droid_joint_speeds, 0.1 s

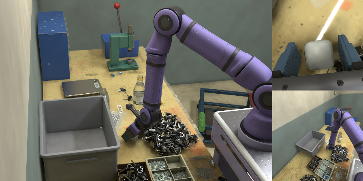R joints 43 61 10 121 -156 39 -13, 678 -419 26, 35 -46 -82, -78 -62 1, 66. Camera 1005 961 1060, -21 -85 -49, -97 23 3

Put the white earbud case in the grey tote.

[-0.03, -0.03, -0.01, 0.01, 0.10, -0.02, 0.01, 0.72]
